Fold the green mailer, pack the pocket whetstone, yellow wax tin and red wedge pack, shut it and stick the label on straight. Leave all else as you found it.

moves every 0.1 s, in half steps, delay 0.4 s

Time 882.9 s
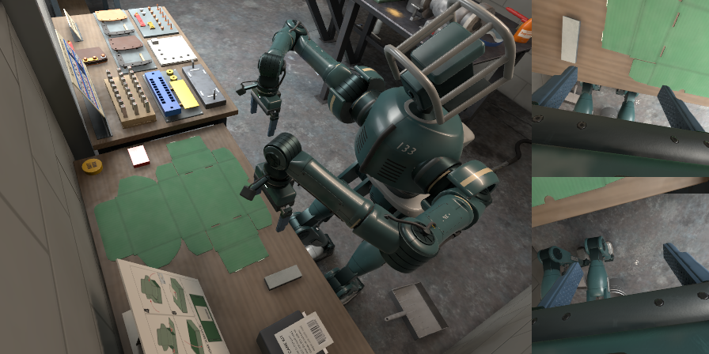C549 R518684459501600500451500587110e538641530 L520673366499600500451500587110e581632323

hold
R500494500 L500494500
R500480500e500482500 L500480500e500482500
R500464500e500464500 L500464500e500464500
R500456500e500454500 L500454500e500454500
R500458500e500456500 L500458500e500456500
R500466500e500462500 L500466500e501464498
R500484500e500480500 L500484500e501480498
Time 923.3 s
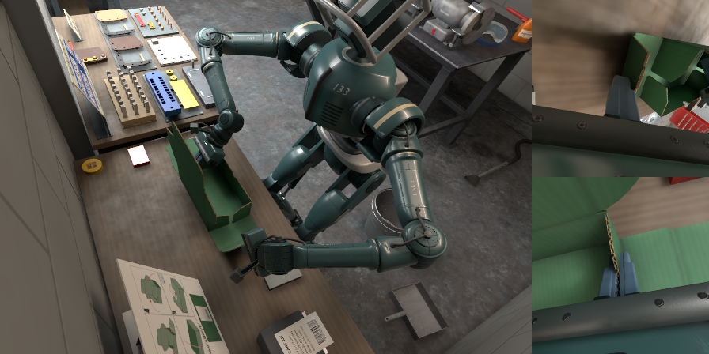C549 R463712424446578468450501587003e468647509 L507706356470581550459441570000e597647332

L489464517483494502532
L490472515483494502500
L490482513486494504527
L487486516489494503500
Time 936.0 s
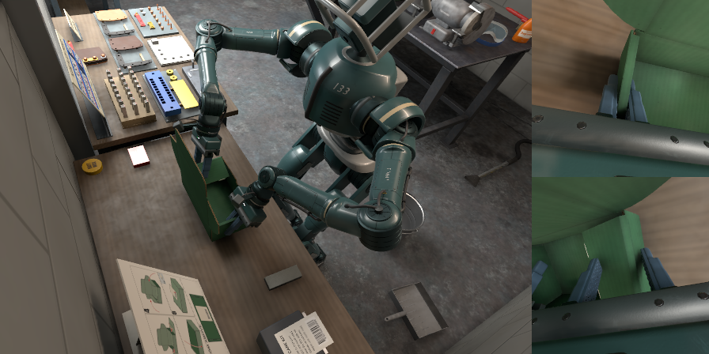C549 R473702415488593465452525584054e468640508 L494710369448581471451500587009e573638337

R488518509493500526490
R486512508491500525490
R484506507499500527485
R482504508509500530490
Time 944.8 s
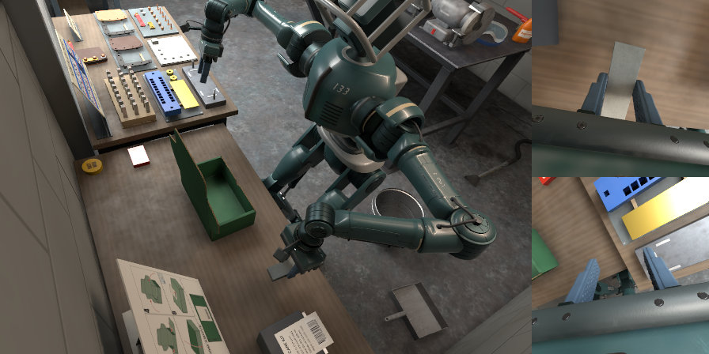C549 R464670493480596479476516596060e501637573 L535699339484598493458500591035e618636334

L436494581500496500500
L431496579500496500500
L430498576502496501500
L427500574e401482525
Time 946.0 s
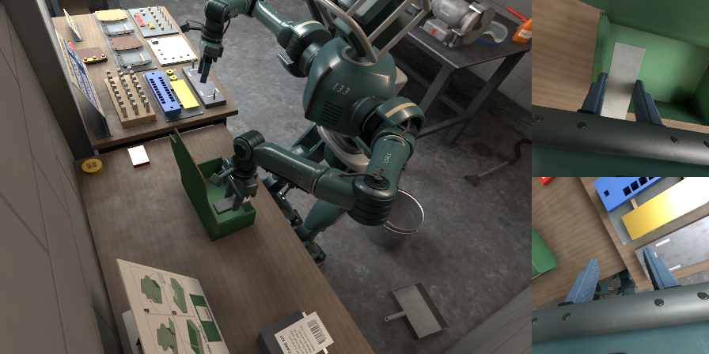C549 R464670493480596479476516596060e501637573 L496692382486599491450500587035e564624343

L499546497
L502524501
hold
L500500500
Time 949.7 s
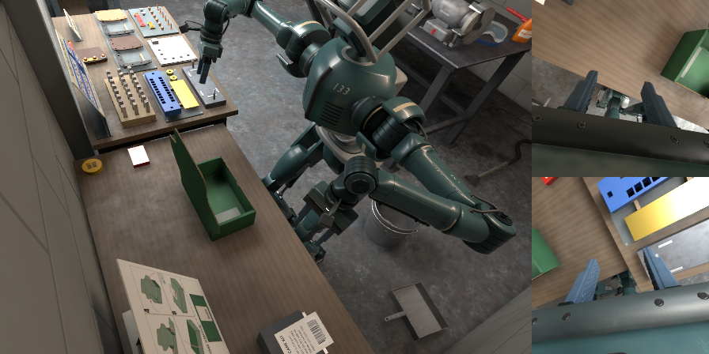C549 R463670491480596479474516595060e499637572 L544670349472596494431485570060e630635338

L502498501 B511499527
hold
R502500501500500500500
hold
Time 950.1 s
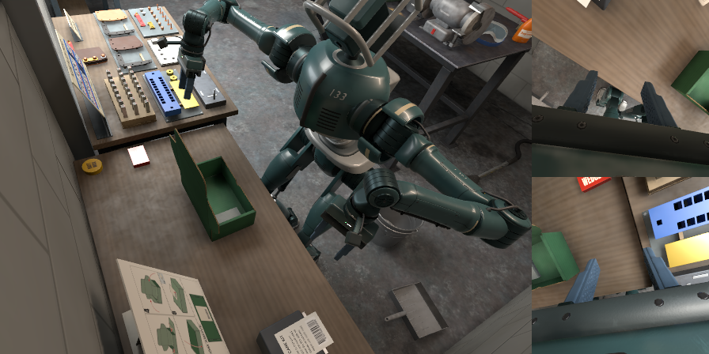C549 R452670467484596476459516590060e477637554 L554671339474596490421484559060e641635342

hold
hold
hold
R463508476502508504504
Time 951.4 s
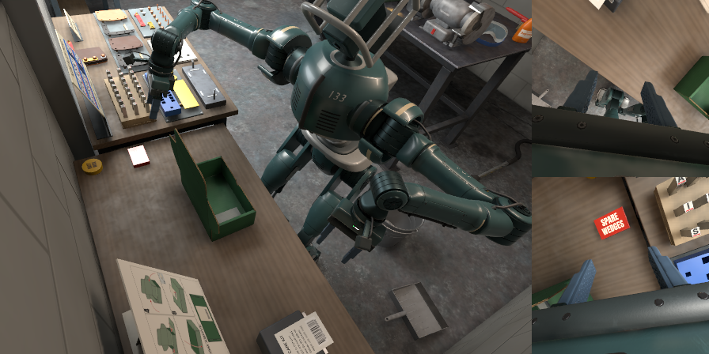C549 R429675448474595482470510595072e458634531 L557670338474596489419485556060e644635344

R411522444502520513500e485502405
R412526445504522514504
R418540448504522514500
R432560457504520514504
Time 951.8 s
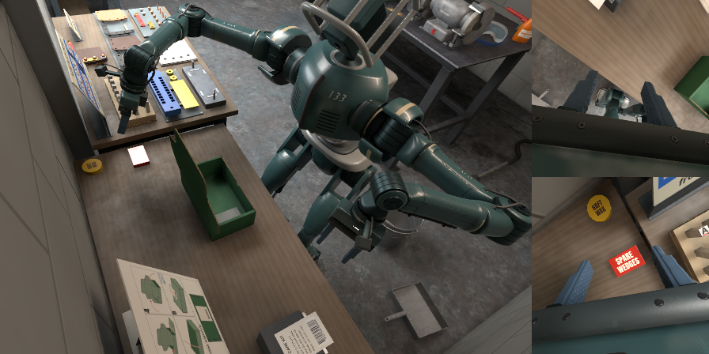C549 R412679437466593488481506598080e452633514 L557670338474596489419485556060e644635344

R457582476502518513500
R480590493502516510500
R494560500502510507500
R500522500
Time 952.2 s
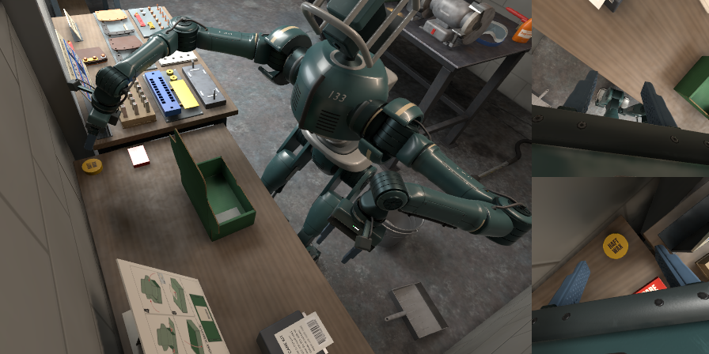C549 R391686424457590497498502600089e450634492 L557670338474596489419485556060e644636344

hold
hold
R500516500500500500496
R503530500
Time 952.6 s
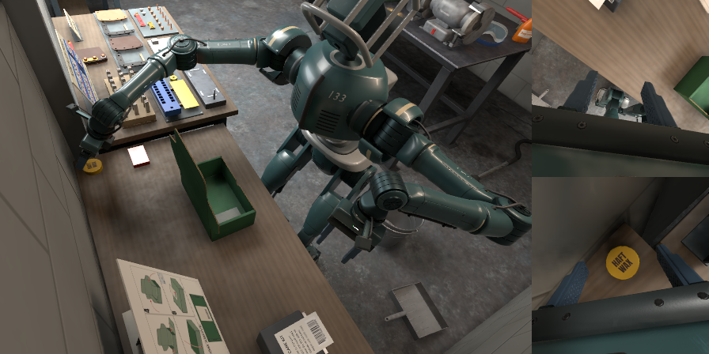C549 R385702421451587505509500600093e451642482 L557670338474596489419485556060e644636344

R504536498
R504534498
R503536500
R500534500
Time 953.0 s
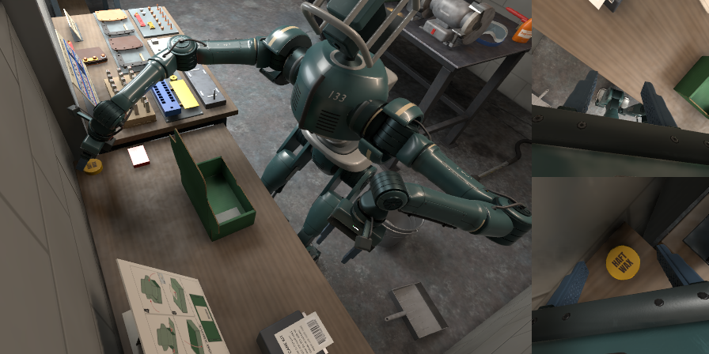C549 R385702421450587504509500600093e451642482 L557670338474596489419485556060e644636344

R499520502500500500496
hold
R500500500500500500496
hold
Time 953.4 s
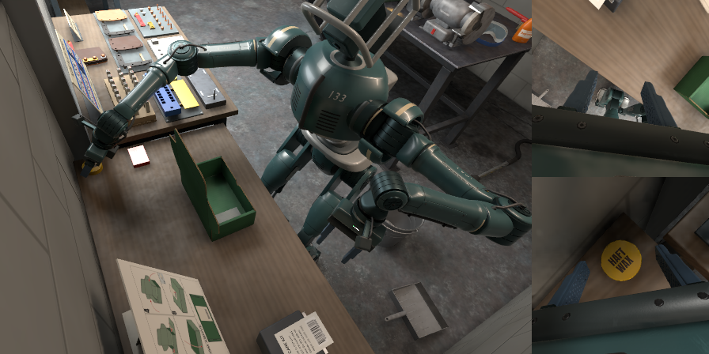C549 R386711421450587505509500600089e451646481 L557670338474596489419485556060e644636344

R500500500500500500496
hold
R500500500500500500496
hold
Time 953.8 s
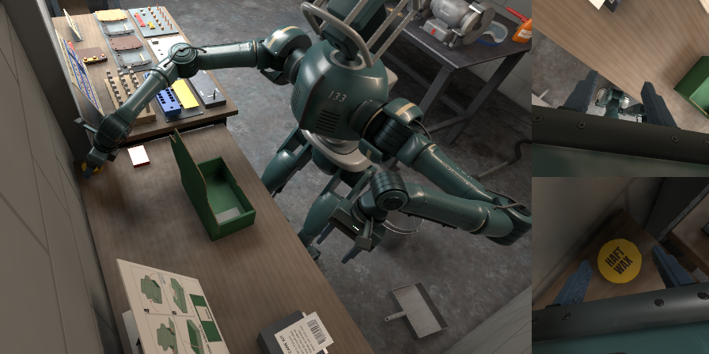C549 R386714421450587505509500600081e451647481 L557670338474596489419485556060e644636344

R500500500500500500496
hold
R500500500500500500496
hold
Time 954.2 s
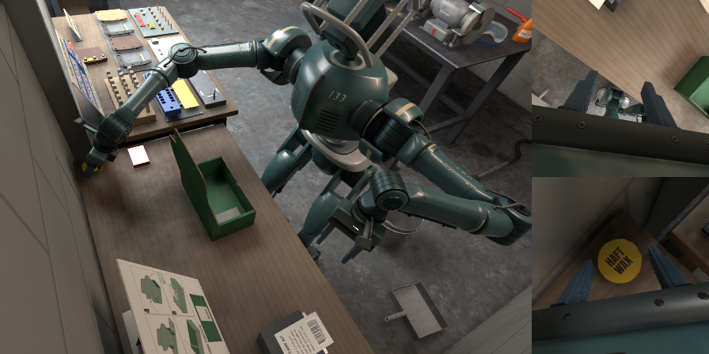C549 R386714421450587505509500600073e451647481 L557670338474596489419485556060e644636344

R500500500500500500496
hold
R500500500500500500496
hold
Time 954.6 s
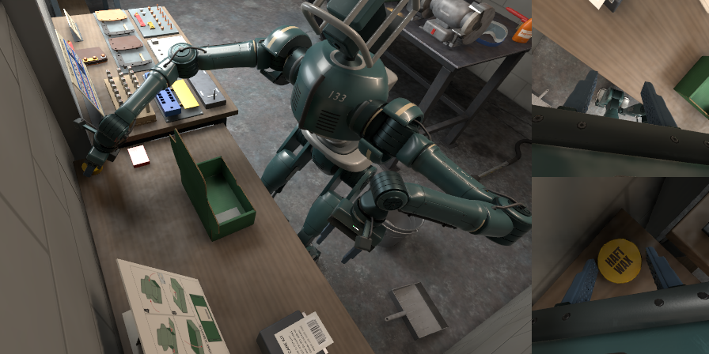C549 R386714421450587505509500600066e451647481 L557670338474596489419485556060e644636344

R500500500500500500496
hold
R500500500500500500496
hold
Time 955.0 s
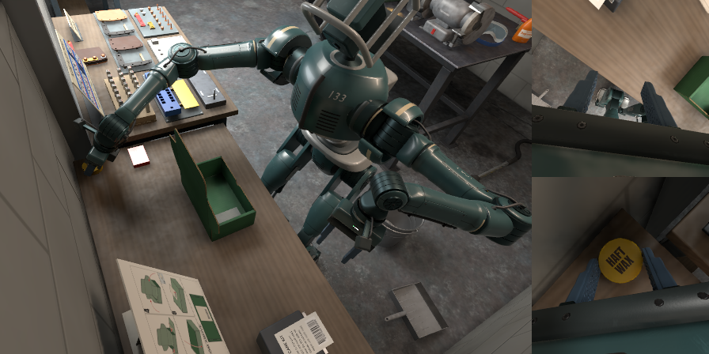C549 R386714421450587505509500600058e451647481 L557670338474596489419485556060e644636344

hold
R500470500
R500438500
R500416500500498500500
R501410498500494500500
R504402501500492500500
R515402507500492500500
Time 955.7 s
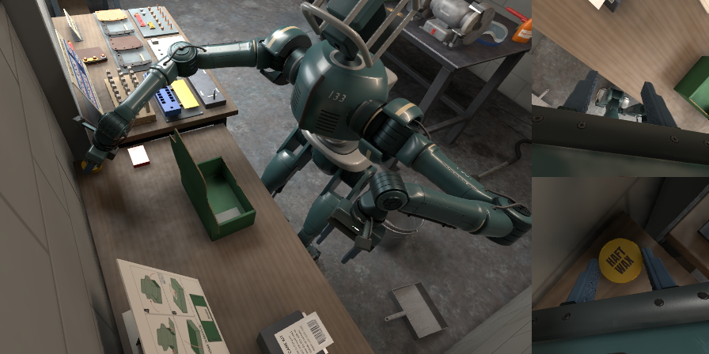C549 R386710420450587504509500600057e451646481 L557670338474596489419485556060e644636344

R538416520500490500500
R562434532500486500500
R580458542500486500500
R589478547500488497500
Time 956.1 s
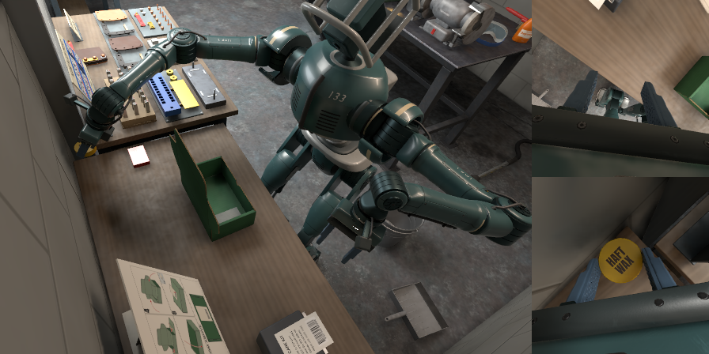C549 R386692421450586503505500600057e450638485 L557670338474596489419485556060e644636344

R592490550500490497500
R594492550501490498500
R594494550501490498500
R593494549500490500500
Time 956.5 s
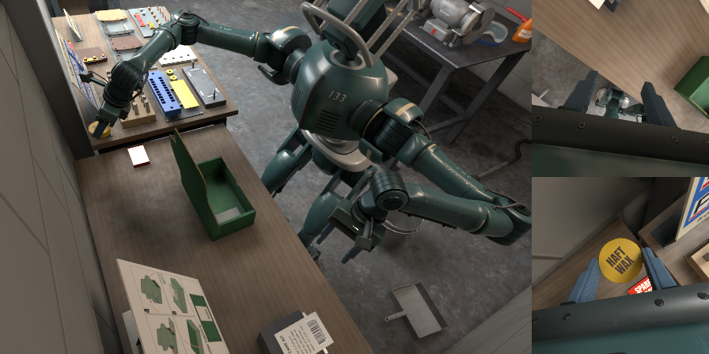C549 R401677428449586497495500600057e450631500 L557670338474596489419485556060e644636344

R594494550498490499500e522498564
R596494551500490497500
R594494547501488498500
R597494544501488498500
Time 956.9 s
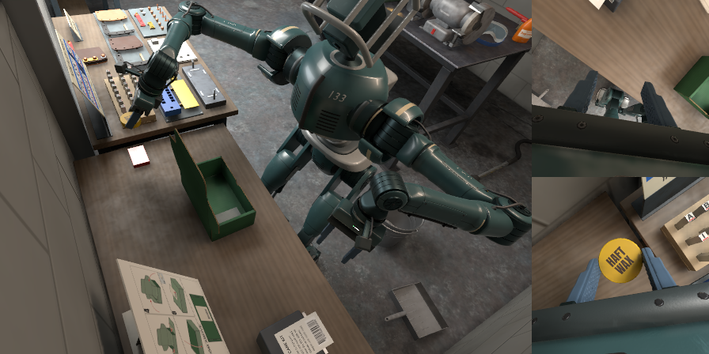C549 R418675438450586494488500599057e453631516 L557670338474596489419484556060e644636344

R601496527501488498500
R605500504498488499500
R596506469498488499500
R582512439501488498500e465470403
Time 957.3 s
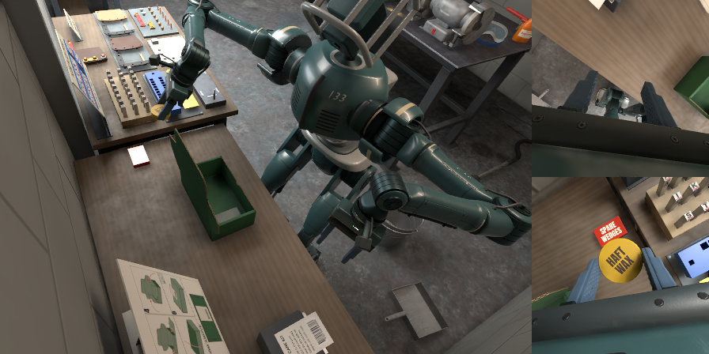C549 R441673450451586489478500598057e458631529 L557670338474596489419485556060e644635344

R572518417501488498500e463468375
R563520409498490499500e472478370
R554522407498490499500e482488374
R546524405498488499500
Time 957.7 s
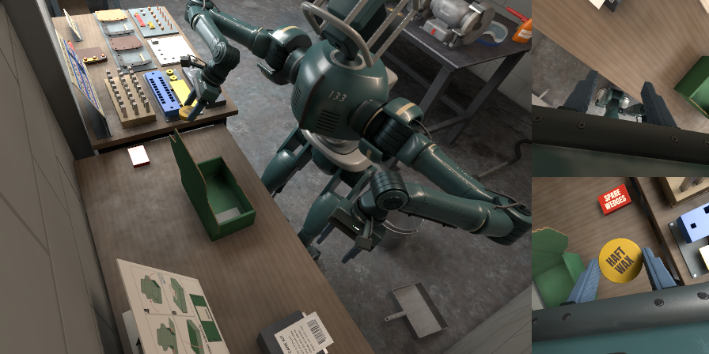C549 R459673450452586485471500596057e457630528 L557670338474596489419485556060e644635344

R541526401500488500500
R538528401500488500500
R535528401498488499500
R534530403498488499500
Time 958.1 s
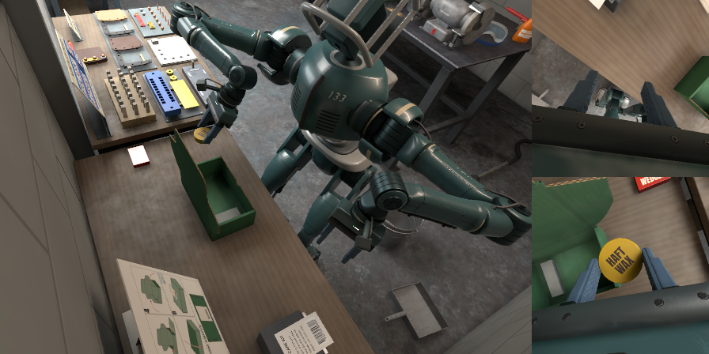C549 R473677432453587482464500593057e451625500 L557670338474596489419485556060e644636344

R526538412500488500505
R516550424499490502500
R497568445
R485578466
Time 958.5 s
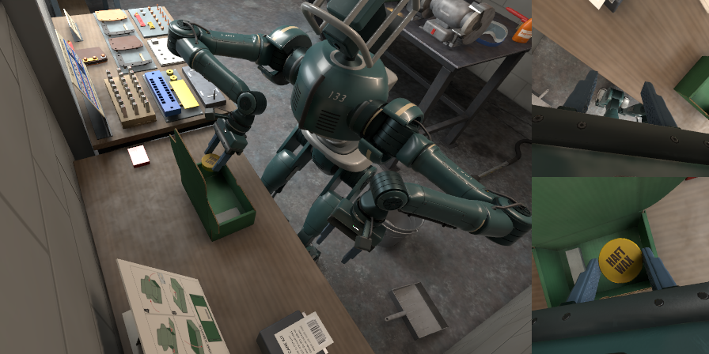C549 R482684408455587478455500589057e453627476 L557670338474596489419485556060e644636344

R479578482
R481572489
R488560495
R494548500
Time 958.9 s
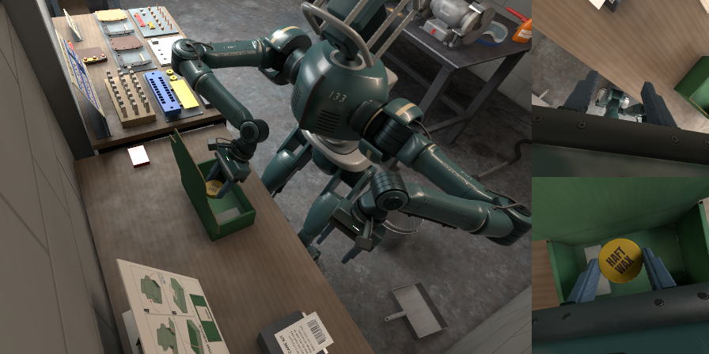C549 R484696394456586475451500587057e457633462 L557670338474596489419485556060e644636344

R499526502
hold
hold
R500512503506500500510
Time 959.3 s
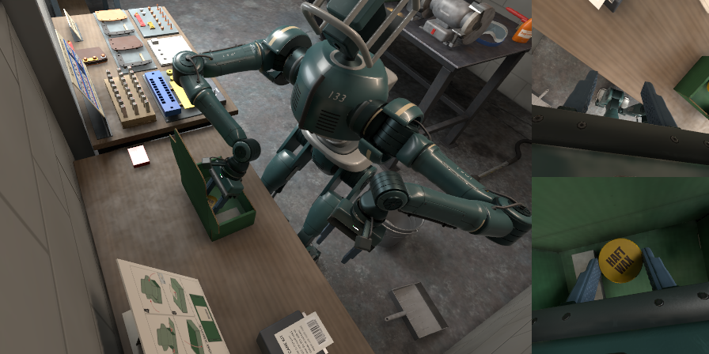C549 R481711391456586475450500587057e458641460 L557670338474596489419485556060e644636344

R499512502506500500507
R499512502
hold
R498506506
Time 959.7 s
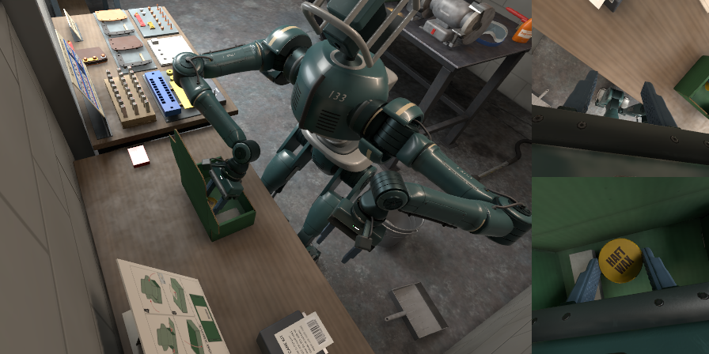C549 R481711391456586473450502587057e458643461 L557670338474596489419485556060e644635344

R498484506
R500456506
R513422509
R523408520
